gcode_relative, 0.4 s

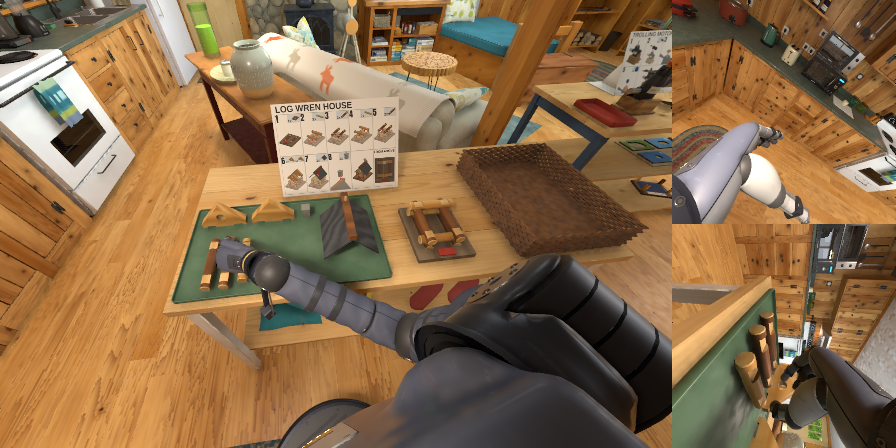R 597 -86 65, 74 -33 -59, 48 87 11, 18, tips 15 24 124, 15 71 126, 7 43 74, -10 40 66, -22 39 60. L 485 384 507, 89 -7 -45, 6 -96 28, 96, tips 15 12 123, 21 -106 124, 4 -106 125, -13 -107 122, -28 -104 102. Base. Head -36 48. Camera 134 -76 621, 53 -37 -76, -58 -81 -1

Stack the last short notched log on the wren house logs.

T1 G91 G1 X0.2 Y0.7 Z-2.1 A-0.2 B0.2 C0.2 S18.3
